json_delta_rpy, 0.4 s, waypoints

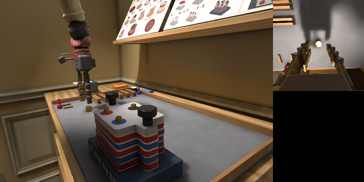R 419 411 73, 0 -1 -100, 16 -99 1, 48. Camera 350 -313 252, 38 90 -23, 92 -39 -4

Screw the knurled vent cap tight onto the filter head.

{"arm": {"position": {"x": 0.8, "y": -1.6, "z": -29.7}, "rotation": {"roll": 0.5, "pitch": 0.2, "yaw": -0.5}}}
